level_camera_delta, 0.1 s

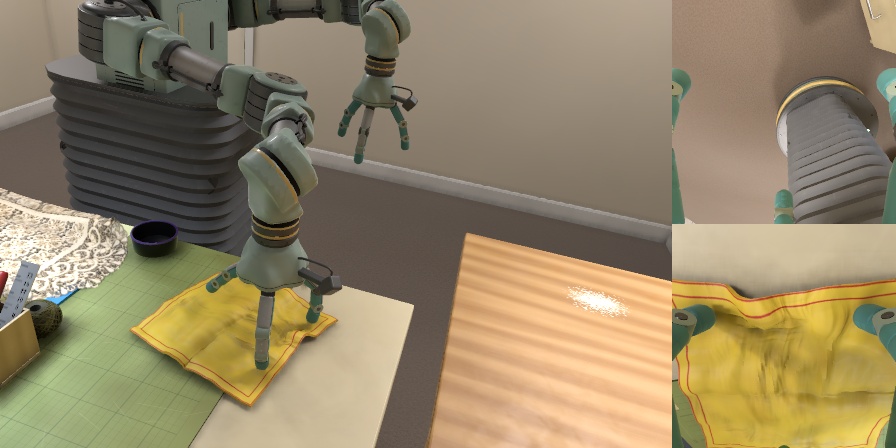R -41 497 551, 0 100 0, -89 0 -46, 142, tips 0 -65 147, 57 32 147, -95 55 130. L 111 396 1026, 0 100 0, -30 0 -96, 142, tips 0 82 147, 71 -41 147, -71 -41 147. Camera 1273, 5 50 86, 99 -10 0

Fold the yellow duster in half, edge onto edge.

R500514499500500500500t500500500i500500500m500500500 L500500500500500500500
